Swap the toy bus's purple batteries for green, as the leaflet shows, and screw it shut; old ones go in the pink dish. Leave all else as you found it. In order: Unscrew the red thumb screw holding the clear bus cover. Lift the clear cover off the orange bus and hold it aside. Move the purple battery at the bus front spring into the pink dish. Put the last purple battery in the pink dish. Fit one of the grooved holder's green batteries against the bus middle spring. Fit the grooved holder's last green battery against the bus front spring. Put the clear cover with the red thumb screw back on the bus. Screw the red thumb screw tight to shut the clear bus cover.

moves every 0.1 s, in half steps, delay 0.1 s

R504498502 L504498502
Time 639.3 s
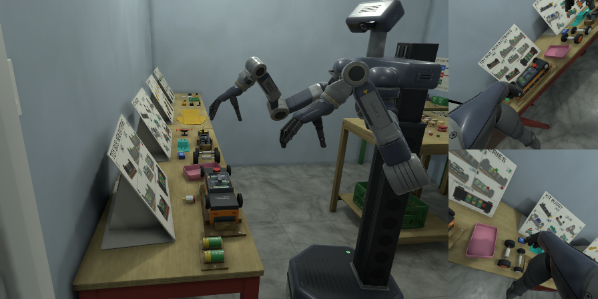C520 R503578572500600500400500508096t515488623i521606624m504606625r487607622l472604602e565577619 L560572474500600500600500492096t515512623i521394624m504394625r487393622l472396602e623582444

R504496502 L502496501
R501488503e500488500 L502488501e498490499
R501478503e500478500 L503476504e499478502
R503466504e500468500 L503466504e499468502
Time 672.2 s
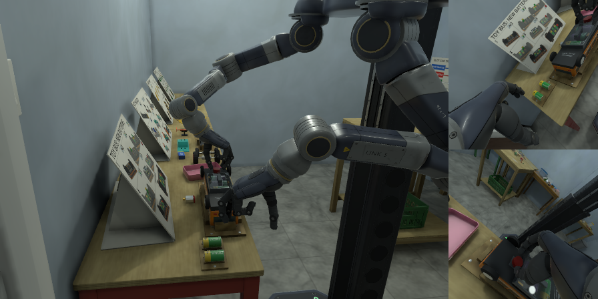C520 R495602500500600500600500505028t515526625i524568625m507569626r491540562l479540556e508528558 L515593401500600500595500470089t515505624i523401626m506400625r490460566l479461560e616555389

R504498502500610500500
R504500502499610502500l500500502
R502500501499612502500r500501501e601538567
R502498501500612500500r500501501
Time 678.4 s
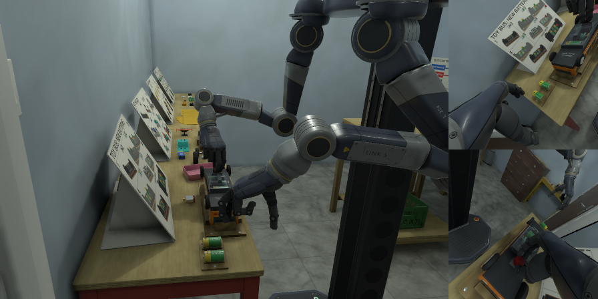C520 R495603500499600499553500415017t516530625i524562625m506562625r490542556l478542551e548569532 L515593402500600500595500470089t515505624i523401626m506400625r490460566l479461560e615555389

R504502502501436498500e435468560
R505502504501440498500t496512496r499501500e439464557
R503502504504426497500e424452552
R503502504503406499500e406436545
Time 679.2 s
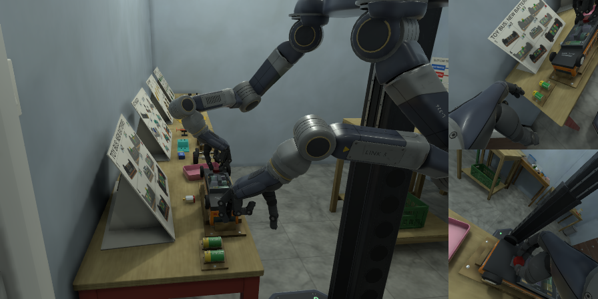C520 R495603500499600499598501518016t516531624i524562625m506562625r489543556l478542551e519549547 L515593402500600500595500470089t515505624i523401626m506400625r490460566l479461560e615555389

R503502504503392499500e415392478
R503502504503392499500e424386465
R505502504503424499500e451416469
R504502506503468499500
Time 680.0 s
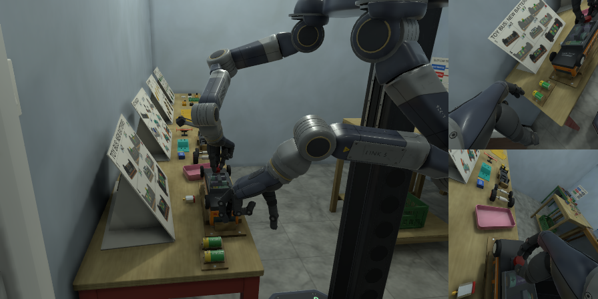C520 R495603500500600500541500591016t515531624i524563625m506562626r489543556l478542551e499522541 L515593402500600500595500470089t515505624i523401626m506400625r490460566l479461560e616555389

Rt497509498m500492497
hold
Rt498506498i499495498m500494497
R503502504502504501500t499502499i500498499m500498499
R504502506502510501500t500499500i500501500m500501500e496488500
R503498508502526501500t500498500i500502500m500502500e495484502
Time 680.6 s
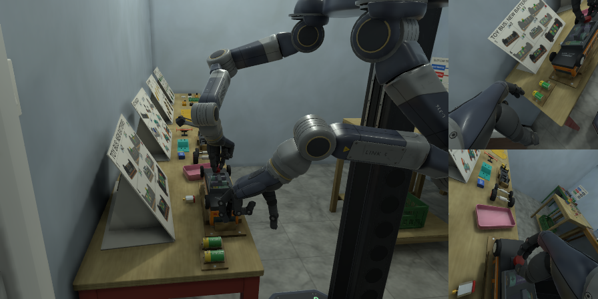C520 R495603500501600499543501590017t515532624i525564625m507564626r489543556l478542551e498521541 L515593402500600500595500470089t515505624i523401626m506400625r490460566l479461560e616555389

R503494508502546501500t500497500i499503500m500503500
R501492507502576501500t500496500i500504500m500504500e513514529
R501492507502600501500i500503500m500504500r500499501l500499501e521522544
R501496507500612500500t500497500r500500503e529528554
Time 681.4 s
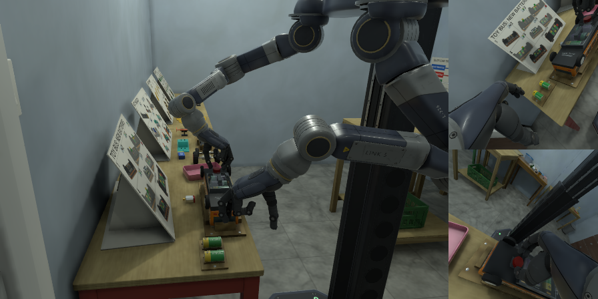C520 R495602500500600500599500484028t515526624i524569625m506569626r490540561l478540554e511530562 L515593401500600500595500470089t515505624i523401626m506400625r490460566l479461560e616555389

R503498504498612499500r500501503l501499504
R503500504500610500500r500500502
R502500501500610500500e607534555
R503498499500612500500
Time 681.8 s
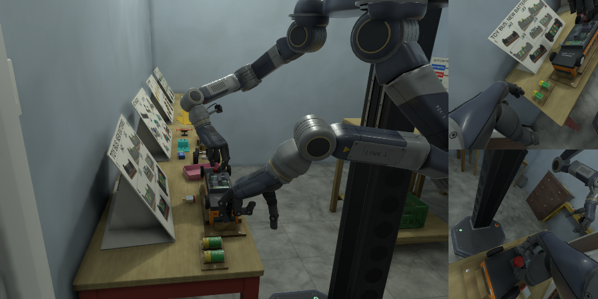C520 R495602501500600500553500415028t515526624i523569625m507568625r490540566l479539559e533539577 L515593402500600500595500470089t515505624i523401626m506400625r490460566l479461560e615555389

R503498499502612501500
R503500499500610500500
R504500500499606502500
R503498499500598500500
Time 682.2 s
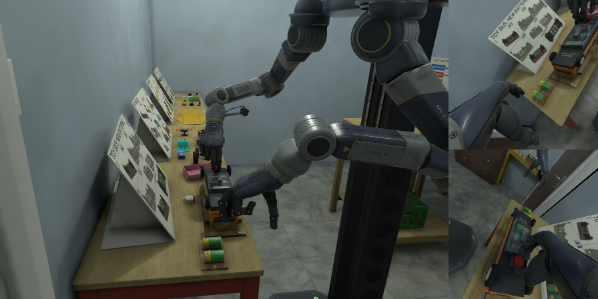C520 R495602501500600500482501402028t515526624i523569625m507568625r490540566l479539559e551544581 L515593402500600500595500470089t515505624i523401626m506400625r490460566l479461560e615555389

R501498498500588500500e583550458
R503500499500584500500
R502500501502586501500
R499498502502590501500e544544428
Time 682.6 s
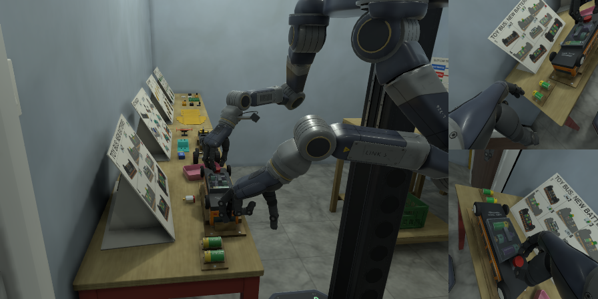C520 R496602500500600499419500442028t515526624i523569625m507568625r490540566l479539559e575558567 L515593402500600500595500470089t515505624i523401626m506400625r490460566l479461560e615555389

R502500501503594499500e505532445
R502502501501598498500e469528454
R501502503501604498500e447532445
R500502504503610499500e446538415
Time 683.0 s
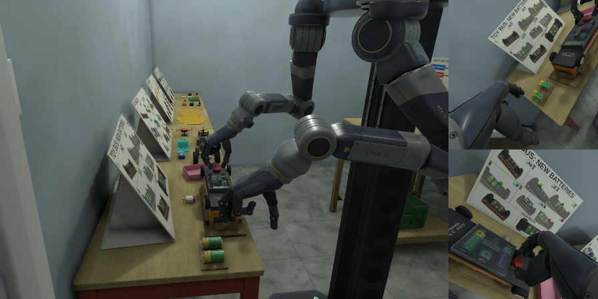C520 R495601500500600499400500500028t515526624i523569625m507568625r490540566l479539559e574563559 L515593401500600500595500470089t515505624i523401626m506400625r490460566l479461560e615555389

R501502503503604499500e472538384
R506504501503592499500
R511506501504584497500
R512506503502586496500
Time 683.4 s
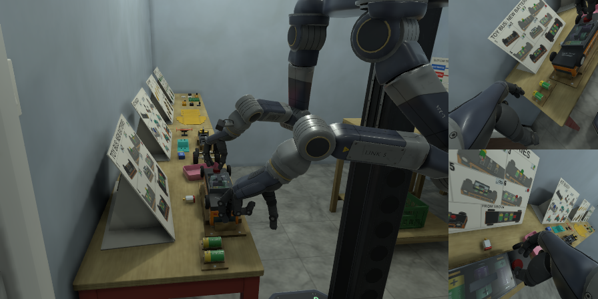C520 R494601500498600499434500575028t515526624i523569625m507568625r490540566l479539559e572571526 L515593401500600500595500470089t515505624i523401626m506400625r490460566l479461560e615555389

R510508503502588496500
R504510500502572496500e498462354
R503512499501546498500e493468405
R505512503501522498500e499480453
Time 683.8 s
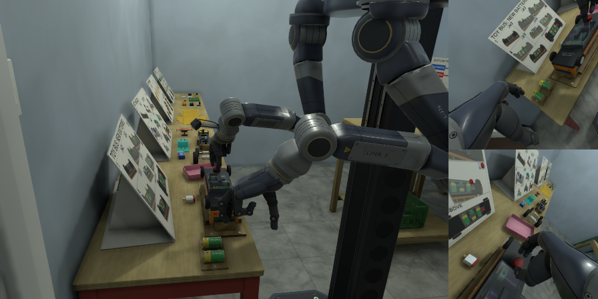C520 R495602500499600500481500598028t515526624i523569625m507568625r490540566l479539559e574566499 L515593401500600500595500470089t515505624i523401626m506400625r490460566l479461560e615555389

hold
hold
hold
Ri500499500
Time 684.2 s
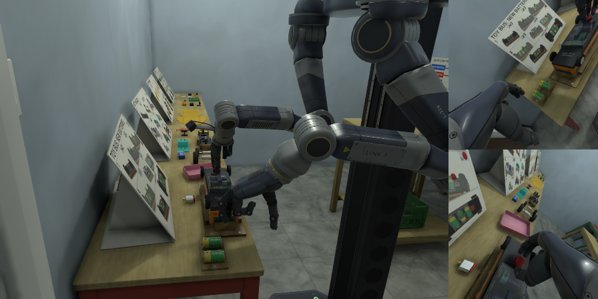C520 R495603501500600500491500600028t515526624i523569625m507568625r490540566l479539559e573564493 L515593401500600500595500470089t515505624i523401626m506400625r490460566l479461560e615555389

R500500500500498500500t500504500i500495500m500496500
R500500500500494500500e507498495
R502500501500492500500i500495500m500496500e511496492
R504500502500488500500t500504500i500495500m500496500e515496496
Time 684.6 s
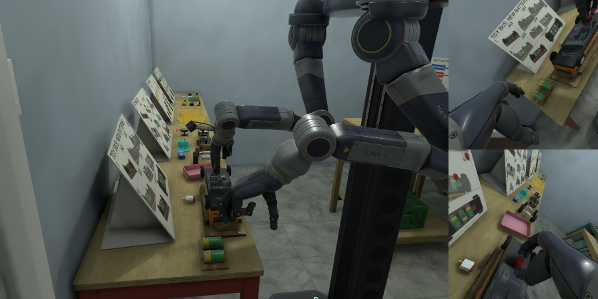C520 R495603500500600500489500599023t515528624i523565625m507565625r490540566l479539559e574564493 L515593401500600500595500470089t515505624i523401626m506400625r490460566l479461560e615555389

R503502504500464500500t500499500i500495500m500496500e531506522
R505502504500436500500t499500500i500499500m499500500
R505502503500424500500t498504499i500498499m500499499r500500499e539530602
R502500501498424499500t498509498i499496498m500498499r500500497l500500498e543514577
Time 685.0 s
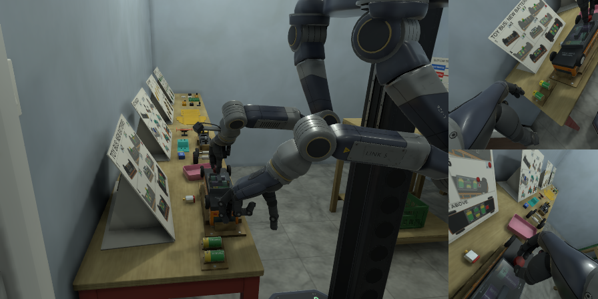C520 R495604500500600500463500593019t517528624i524562626m506563625r490540566l479539559e580566499 L515593401500600500595500470089t515505624i523401626m506400625r490460566l479461560e615555389

R500500500498428499500t498511497i499494498m500496498l501500497e557492525
R500500500500426500500r500500497e564478496
R502502501502416501500i499494498m500495498r500500497l501501497
R504502502502406501500
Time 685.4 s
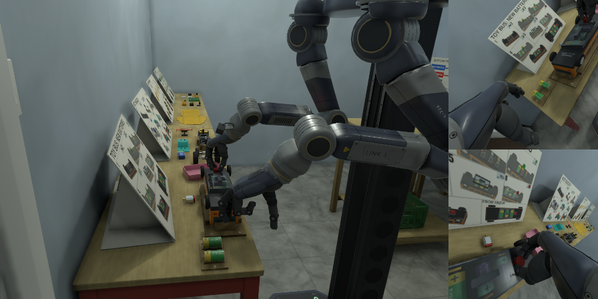C520 R495604500501600499419501558017t516530624i524562625m506563624r490540563l479539557e591565508 L515593401500600500595500470089t515505624i523401626m506400625r490460566l479461560e615555389

R503500504500404500500r500500497l500500498
R502500505500406500500r500501497l500500498
R500502504502408501500
R501500503502406501500r500501497l500501498
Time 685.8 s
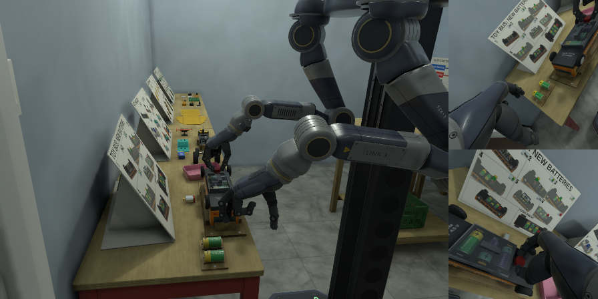C520 R496604500501600500401501483017t515530624i524562625m507563624r490541559l479540553e596565517 L515593401500600500595500470089t515505624i523401626m506400625r490460566l479461560e615555389

R501500503500402500500
R501502503498398499500
R501502503498394499500t501511498r500501499l500501499
R501500503501390498500
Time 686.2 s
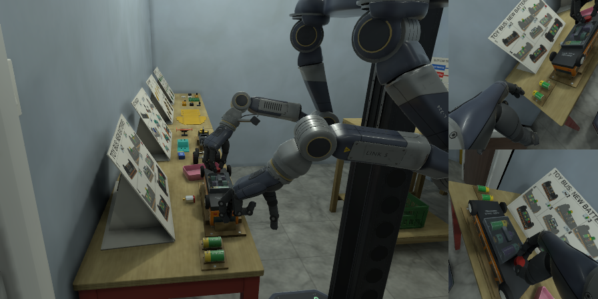C520 R495604500500600500431500427017t515530624i524562625m507562624r490541557l478541552e586569521 L515593401500600500595500470089t515505624i523401626m506400625r490460566l479461560e615555389

R501502503501390498500
R502502501499392497500
R504502502501392498500e394492539
R503500504501390498500
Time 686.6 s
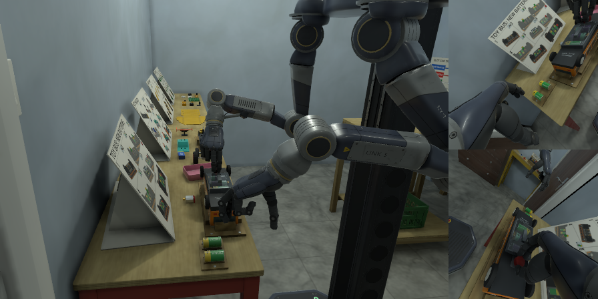C520 R495603500499600499516500401017t516529625i524561625m507562624r490542556l478541551e558571530 L515593401500600500595500470089t515505624i523401626m506400625r490460566l479461560e615555389

R503500504502400496500
R504500502502420496500e427474540
R504502502503434499500e439470557
R505502504503440499500t499512496m499498499r499501499e439466557
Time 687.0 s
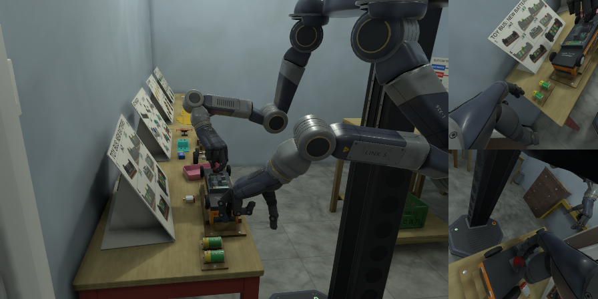C520 R495603500499600499574500433017t517529625i524561625m507561624r490542556l478541551e541565538 L515593402500600500595500470089t515505624i523401626m506400625r490460566l479461560e615555389

R505502504503428499500e425452552
R505502504503408499500e408436546
R505502504503396499500e404426529
R505502504504392497500e409426509
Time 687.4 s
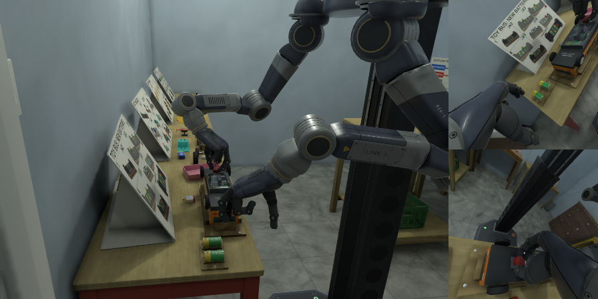C520 R495603500499600499599501488017t517530624i524562625m506561624r489543556l478542551e523553547 L515593402500600500595500470089t515505624i523401626m506400625r490460566l479461560e615555389

R503502504503392499500e411416499
R503502504503392499500e413404491
R503502504503392499500t497510497e417392479
R502500505503392499500e424386465
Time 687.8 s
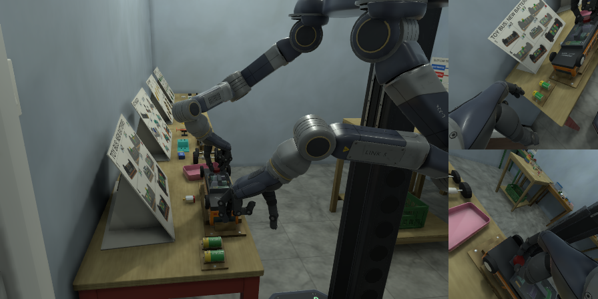C520 R495603500500600499583501556017t517531624i524563625m506562624r489543556l478542551e509539547 L515593402500600500595500470089t515505624i523401626m506400625r490460566l479461560e615555389

R503500508503424499500e451416469
R503502508503468499500
R501502507502494501500
hold
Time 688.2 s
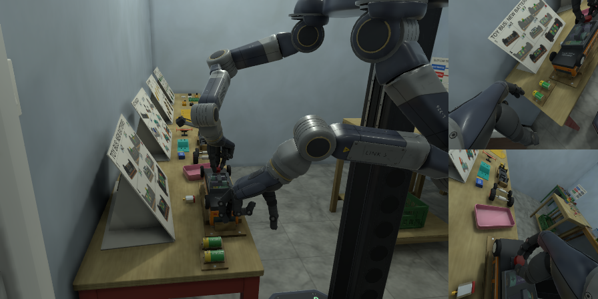C520 R495603500501600500541500591017t516532624i524563625m506563624r489543556l478542551e499522541 L515593401500600500595500470089t515505624i523401626m506400625r490460566l479461560e616555389

Rt499508498
R502500505502504501500t500503499i500497499m500498499e498494499 L497498514
R501500507502506501500t500499500i500501500m500501500e496488500 L490498533500496500500
R501498507502508501500t500498500i500502500m500502500e495488497 L483496556498492499500
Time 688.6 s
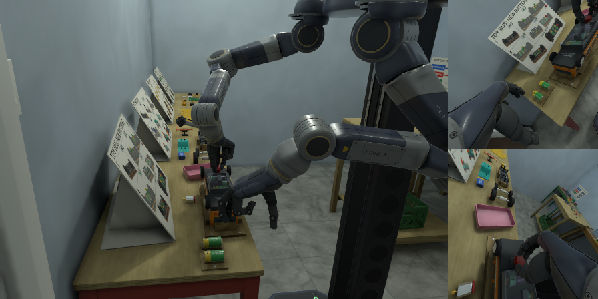C520 R495603500501600499543500590018t516531624i524564625m506564624r489543556l478542551e498521541 L514593404500600500596500471089t515505624i523401626m506400625r490460566l479461560e614556390

R498496508502508501500t500497500i499503500m500503500e496488500 L477494578498490499500
R498494508502530501500t500496500i500503500m500504500e501496507 L474494594499488502500
R500496509502562501500t500490500i500509500m500510500r500499502l500499501e508510520 L472494602499486502500
R500498509502584501500t499489501i500511500m500510501r500498506l500499503e516520535 L470494606500486500500
